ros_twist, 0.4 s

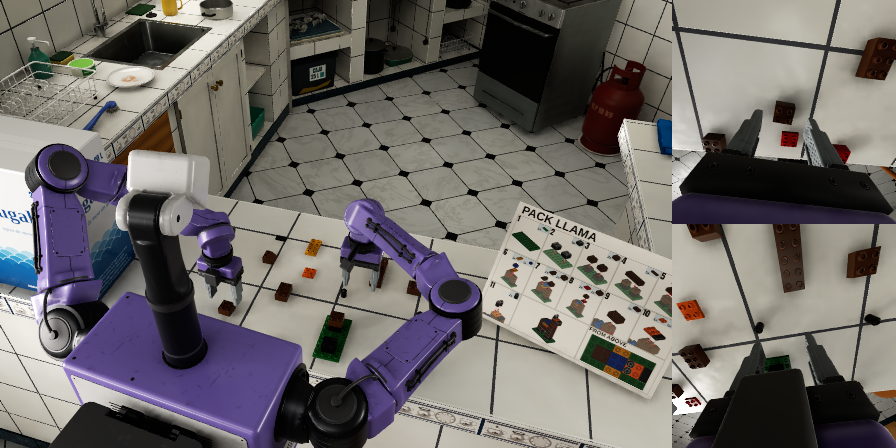R 556 -133 78, -1 0 -100, 8 -100 0, 58. L 414 168 58, 1 0 -100, 0 -100 0, 58. Base. Camera -381 -397 1084, 72 25 -65, 34 -94 2

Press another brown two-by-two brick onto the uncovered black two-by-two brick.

right_twist: {linear: {x: 0.169, y: -0.042, z: -0.010}, angular: {x: 0.00, y: 0.00, z: 0.00}}
right_gripper: {position: 0.058}
left_twist: {linear: {x: 0.000, y: 0.000, z: 0.000}, angular: {x: 0.00, y: 0.00, z: 0.00}}
left_gripper: {position: 0.058}
cmd_vel: {linear: {x: 0.000, y: 0.000}, angular: {z: 0.000}}
